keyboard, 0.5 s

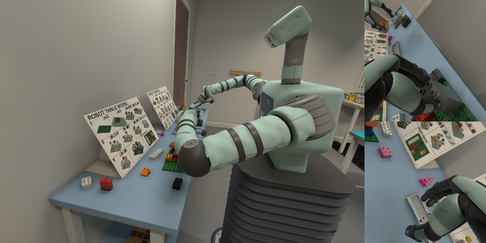R 91 351 1090, 0 100 0, -98 0 -21, 46, tips 13 10 104, 18 68 105, 3 69 105. L 54 399 748, -1 100 0, -13 0 -99, 26, tips 11 -19 104, 16 -57 105, 3 -58 105. Base. Camera 483, 2 33 94, 100 -5 0

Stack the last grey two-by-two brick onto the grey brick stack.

L> z14 thumb -2 39 10 index 0 -28 7 middle 0 -18 3
